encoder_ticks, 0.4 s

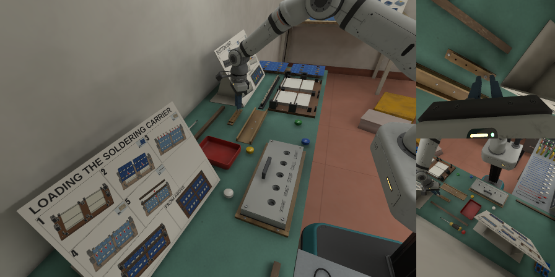R joints 27 59 72 0 49 -56, 658 -300 846, 0 0 -100, 49 -87 1, 18. Torso joints 539. Base. Camera 451 613 1370, 30 -73 -61, -94 -33 -6
2350,2721,2862,2046,2606,1414,18,539,0,0,2048

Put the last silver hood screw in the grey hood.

2350,2736,2860,2046,2592,1419,18,539,0,0,2048
